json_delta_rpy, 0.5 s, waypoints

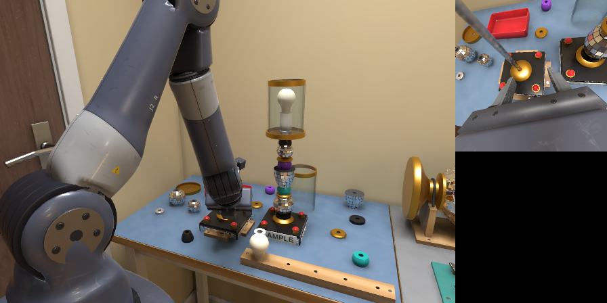R 501 -25 72, 67 24 -71, 34 -94 0, 69. Base. Camera -122 -348 458, 84 45 -29, 46 -89 -4

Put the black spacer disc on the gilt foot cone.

{"arm": {"position": {"x": -2.5, "y": -133.0, "z": 15.3}, "rotation": {"roll": 0.5, "pitch": -1.2, "yaw": 2.0}, "grip": 0.56}, "base": {"forward": -0.2, "left": 0.1, "turn_left": 0.0}}
